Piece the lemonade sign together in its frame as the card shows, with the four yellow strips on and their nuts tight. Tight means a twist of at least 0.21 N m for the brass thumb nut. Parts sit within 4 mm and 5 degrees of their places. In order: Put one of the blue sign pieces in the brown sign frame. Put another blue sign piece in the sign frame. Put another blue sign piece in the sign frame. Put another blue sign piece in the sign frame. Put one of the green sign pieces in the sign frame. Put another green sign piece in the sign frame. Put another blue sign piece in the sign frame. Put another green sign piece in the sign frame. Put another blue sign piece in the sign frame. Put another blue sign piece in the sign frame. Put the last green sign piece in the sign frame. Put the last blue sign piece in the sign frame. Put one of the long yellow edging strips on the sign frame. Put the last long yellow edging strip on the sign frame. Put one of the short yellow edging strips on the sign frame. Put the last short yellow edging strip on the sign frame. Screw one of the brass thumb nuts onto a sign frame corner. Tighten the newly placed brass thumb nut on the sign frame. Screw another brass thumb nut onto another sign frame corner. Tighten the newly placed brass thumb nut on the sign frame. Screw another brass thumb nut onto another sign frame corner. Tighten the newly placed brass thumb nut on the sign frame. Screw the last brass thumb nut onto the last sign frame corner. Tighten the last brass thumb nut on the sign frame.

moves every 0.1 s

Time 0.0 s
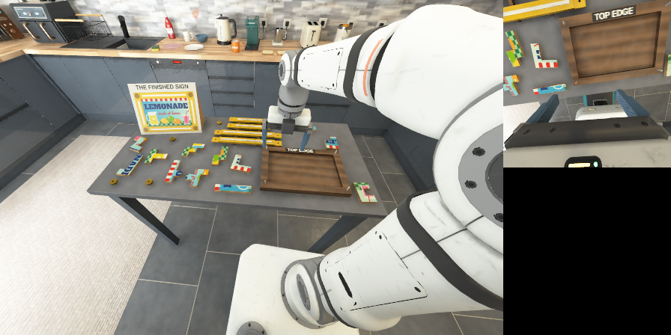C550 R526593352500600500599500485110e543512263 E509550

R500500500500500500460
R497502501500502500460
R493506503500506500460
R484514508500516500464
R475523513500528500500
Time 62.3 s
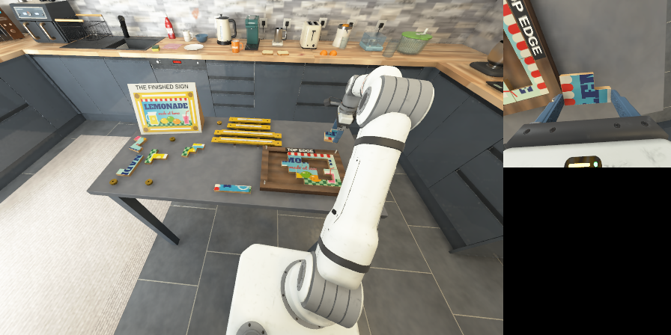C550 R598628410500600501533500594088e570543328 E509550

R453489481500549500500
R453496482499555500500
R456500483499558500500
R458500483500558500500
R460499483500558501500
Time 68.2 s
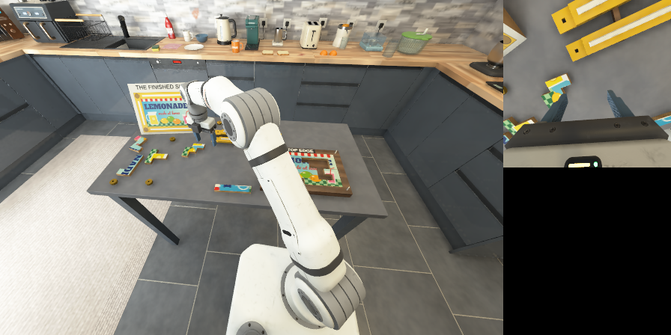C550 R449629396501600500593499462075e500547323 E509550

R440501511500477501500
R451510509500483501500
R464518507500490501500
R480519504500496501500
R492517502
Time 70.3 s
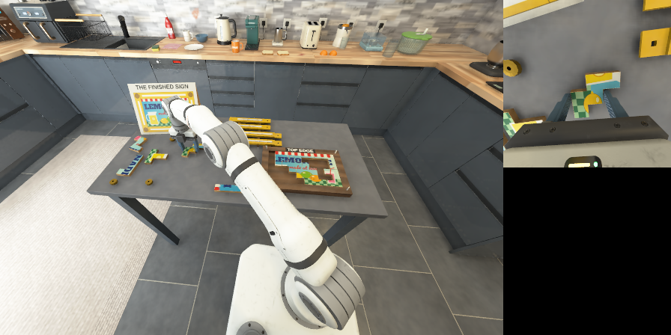C550 R425644400500600500599500489059e485571330 E509550

R500499500500500500460
R500499500500500500490
R500500500500500500490
R500500499500500500490
hold
hold
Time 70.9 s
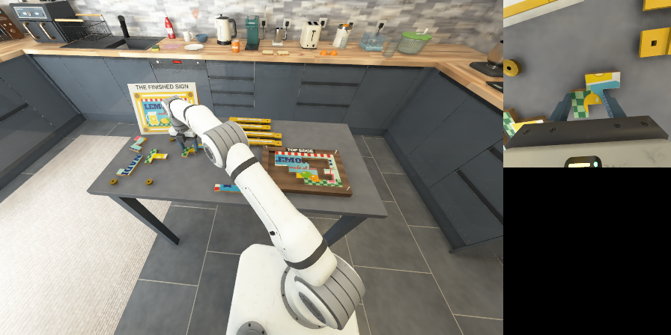C550 R425644400500600500599500489058e485571330 E509550

hold
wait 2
R500493500
R501484500
R505470498
R511462496500499500500
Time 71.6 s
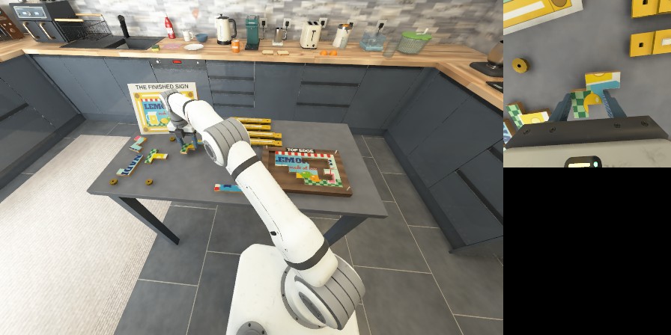C550 R426635399500600500599500489058e486568329 E509550

R526465490500494500500
R540477485500489500500
R551487480500485500500
R556495478500481499500
R558499477500478499500
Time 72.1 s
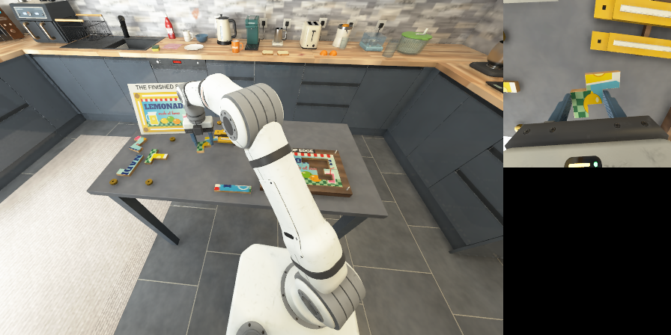C550 R450627390500600500599500516058e501543319 E509550

R559500477500476499500
R559499477499475499500
R558499477499474499500
R558499478500473500500
R559500478500472500500
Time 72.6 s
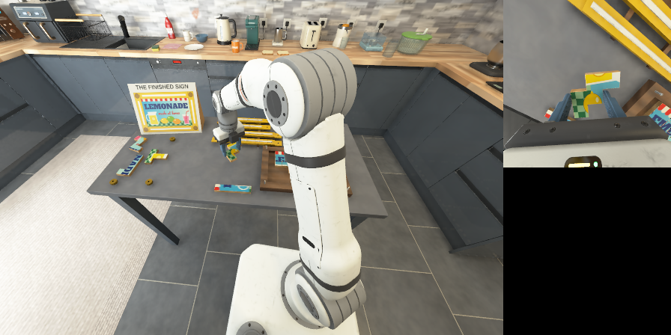C550 R479627379499600501583500556058e519527306 E509550

R559500477499472499500
R558499477499473499500
R558499478500473499500
R558499478500474499500
R558500478500475499500
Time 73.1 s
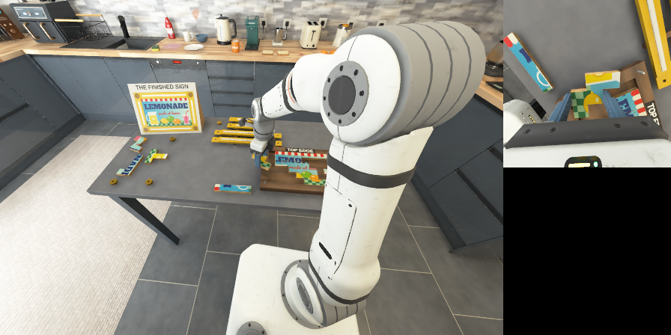C550 R510627368499600500545500589058e534518293 E509550

R558500479500477499500
R558499479500479499500
R555501480500482499500
R543509484499488499500
R530517489499493499500
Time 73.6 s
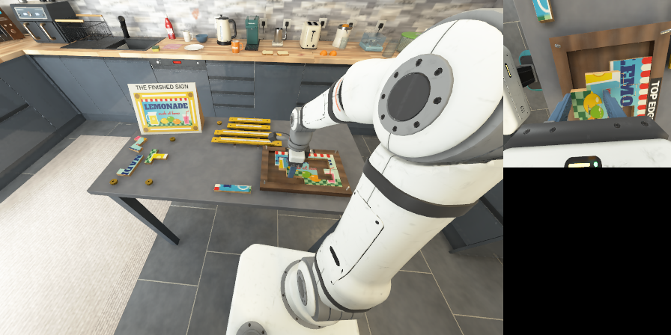C550 R541630356500600500511500599058e543514282 E509550

R517519495500496499500
R507516498
R501509500500500500500
hold
R500500500
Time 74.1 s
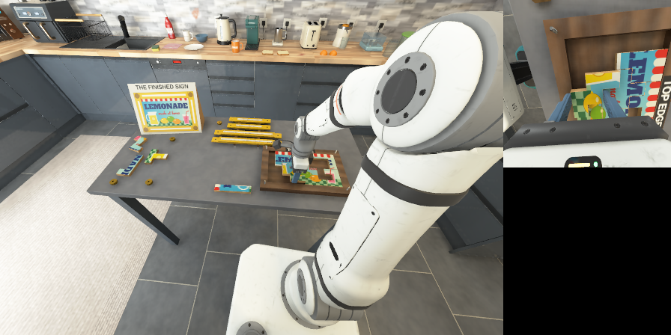C550 R544635355500600500508500600058e544515286 E509550

hold
hold
R499501500
R499502500
R499503500
R500503500
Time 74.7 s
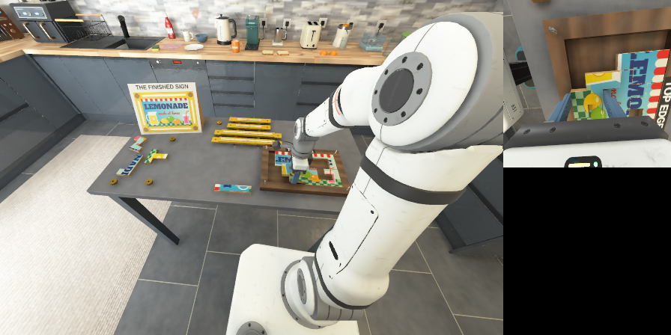C550 R543637355500600500508500600058e544515286 E509550

R500503500
R500503500
R500504500
R500504500
R501504500
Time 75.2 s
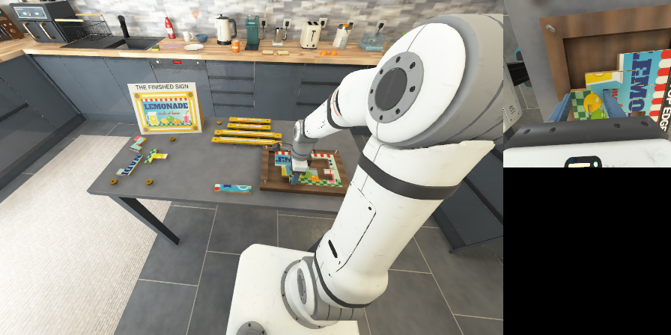C550 R543639355500600500508500600058e544516288 E509550

R502503500
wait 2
R500500500
hold
R500500500500500500514
R500500500500500500510
hold
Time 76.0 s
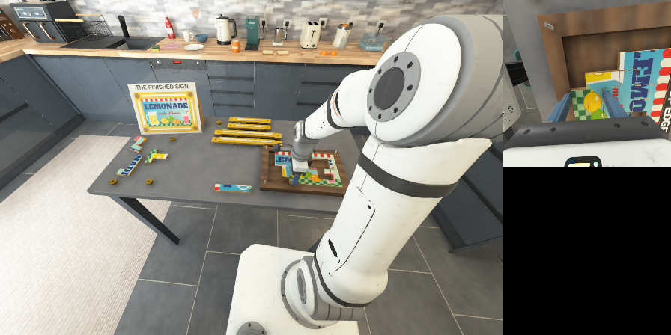C550 R544639355500600500508500600066e544516289 E509550

hold
hold
hold
R500493500
R499485500500500500477
R493477498
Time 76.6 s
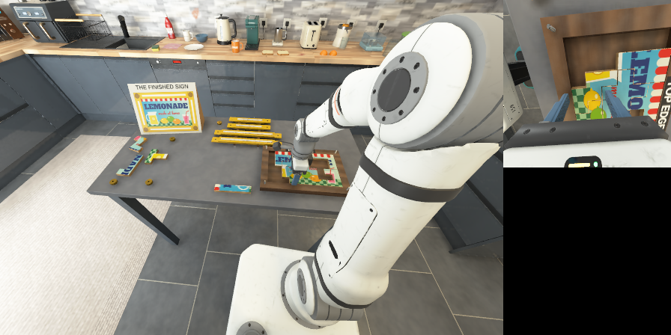C550 R544636355500600500508500600068e544515286 E509550

R483474497
R467482494
R453492492
R443498490
R439500489
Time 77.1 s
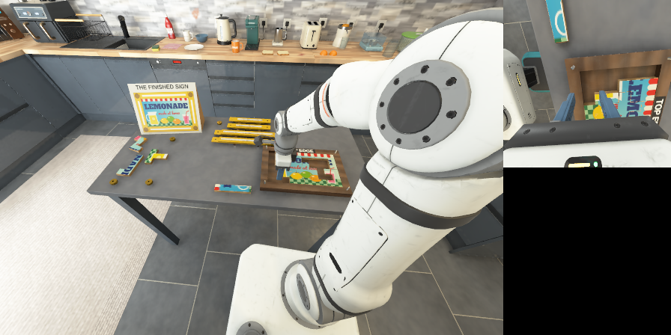C550 R524629352501600500508500600045e540514279 E509550

R438500489500499501500
R437501490
R438501490
R440502490
R451509491
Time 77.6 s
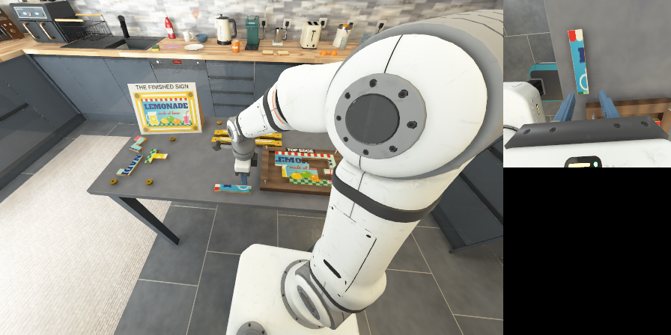C550 R491629346501600500507500600045e531515282 E509550

R465518494
R481520497
R492517499
R498510499
hold
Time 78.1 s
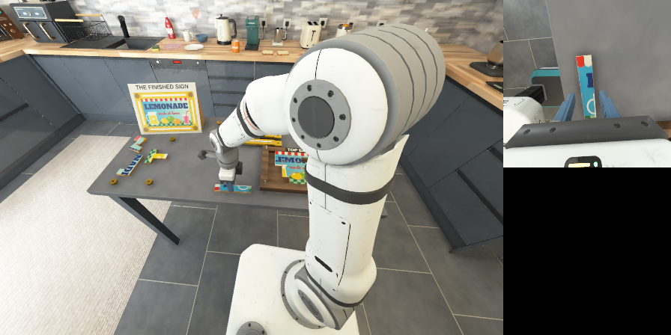C550 R481637344500600500507500600045e524518287 E509550

hold
hold
R500507500500499500500
R500515500
R500518501500499500500
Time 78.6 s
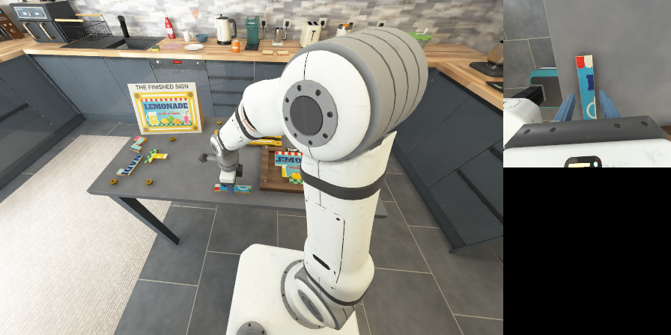C550 R481641344500600500507500600045e523519289 E509550

R500515500
R500508500
R500503500
hold
R500500500500500500460
R500500500500500500460
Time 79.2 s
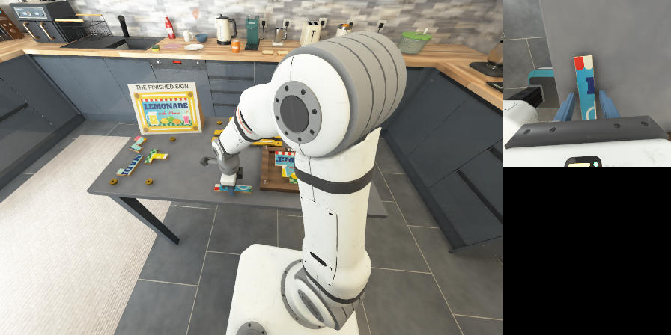C550 R481645344500600500506500600045e521520292 E509550

R500500500500500500460
R500499500500500500460
R500499500500500500465
hold
hold
hold
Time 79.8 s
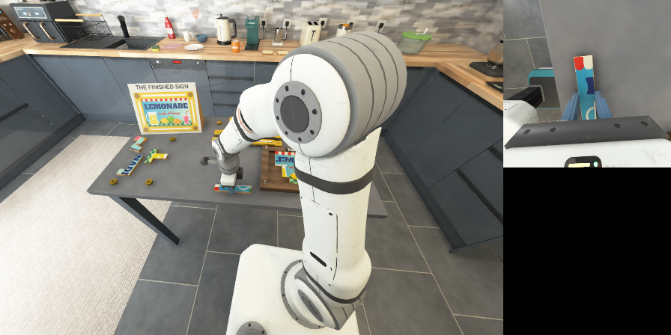C550 R481644344500600500506500600028e521520292 E509550

R500493500
R501484500
R504471502
R509463507500502500500
R521466515500515499500
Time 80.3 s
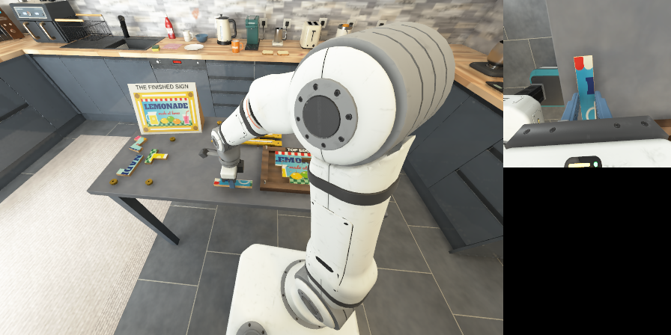C550 R483633345499600500507500600028e526517286 E509550

R532476524500530499500
R539488529500543500500
R541496531500551500500
R540500530500554499500
R540501530500554499500
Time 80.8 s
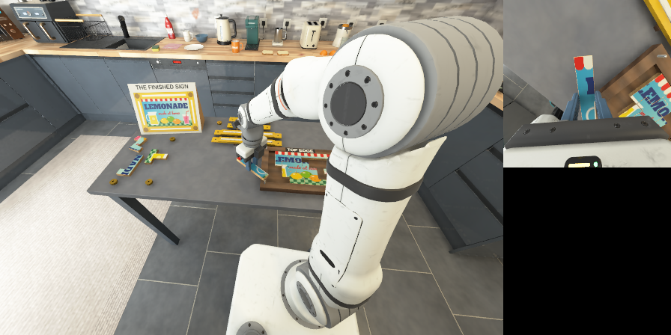C550 R503627360500600500576501565028e532517289 E509550

R541501530500554499500
R541502530501550500500
R535510526501536499500
R525517519500522499500
R513519510500510500500
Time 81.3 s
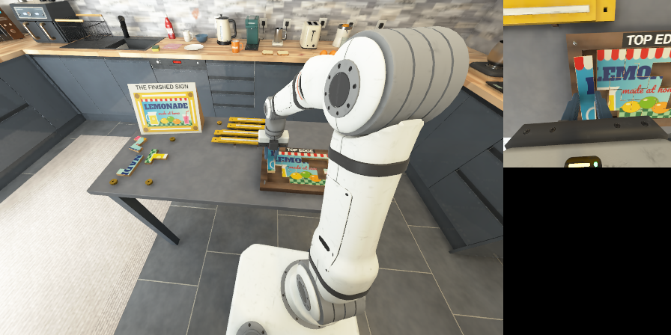C550 R521630374500600500600500497028e536520299 E509550

R505516503
R501509500
hold
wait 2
R500500500
hold
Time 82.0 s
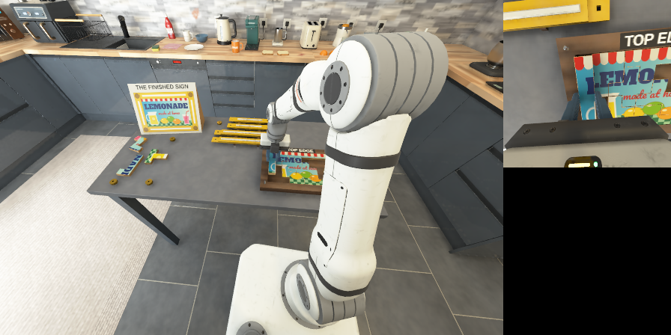C550 R523635375500600500600500492028e537521302 E509550

R500502500
R500503500
R500503500
R500503500
R500504500
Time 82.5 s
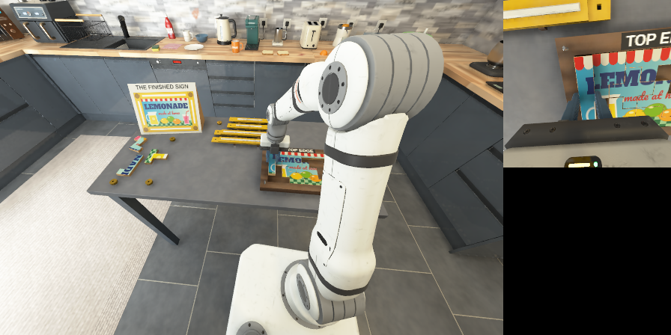C550 R523637376500600500600500492028e537522303 E509550

R500504500
R500504499
R500503499
R500503501
R500503502
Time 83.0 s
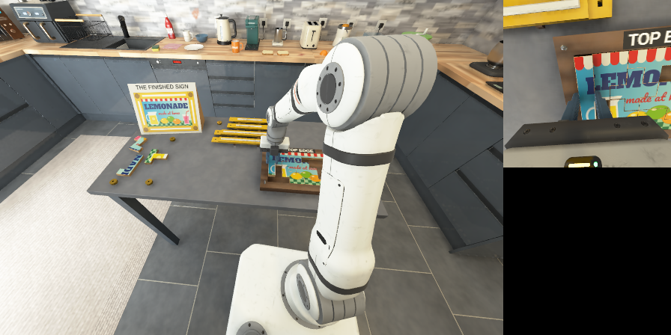C550 R523639375500600500600500492028e536522304 E509550

hold
hold
hold
R500500500500500500515
R500500500500500500510
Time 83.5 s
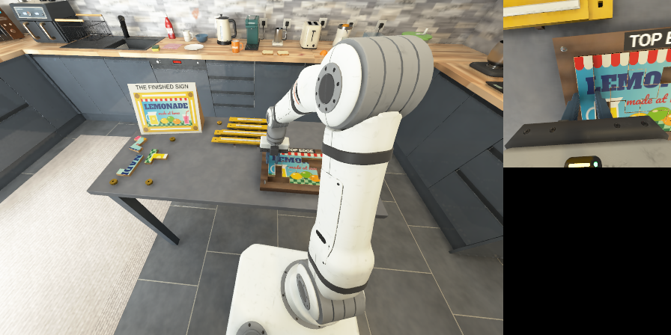C550 R523639376500600500600500492032e536523304 E509550

hold
hold
hold
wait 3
R500492500
R500483500
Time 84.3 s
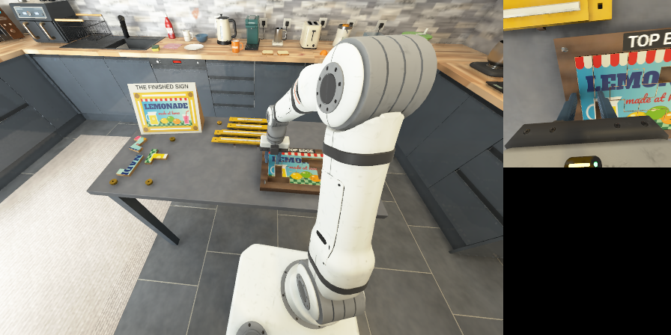C550 R523637376500600500600500492038e536522304 E509550

R500470500
R500462500
R500466500
R500477500
R500490500
